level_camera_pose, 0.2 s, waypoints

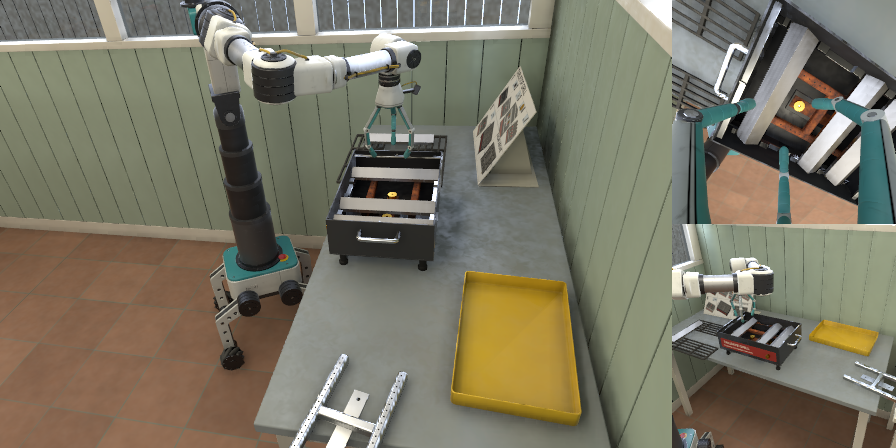R 104 690 1359, 0 100 1, -22 1 -98, 92, tips 0 -53 199, 45 26 199, -45 26 199. Base. Camera 908, -5 57 82, 100 9 0
R526672590500600501478501402092t500500500i500500500m500500500 B500500500

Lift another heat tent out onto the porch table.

R523673567500600500478500402092
